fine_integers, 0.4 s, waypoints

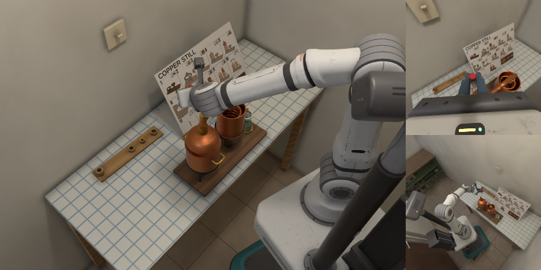R 482 235 412, 75 -16 -64, -22 -98 -1, 13. Base. Camera -214 616 1258, 51 -31 -80, -52 -85 0
48216,23461,41189,27585,-3141,12891,1301,0,0,0

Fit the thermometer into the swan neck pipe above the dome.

44710,21421,41523,27495,-3241,12799,943,4,0,-1
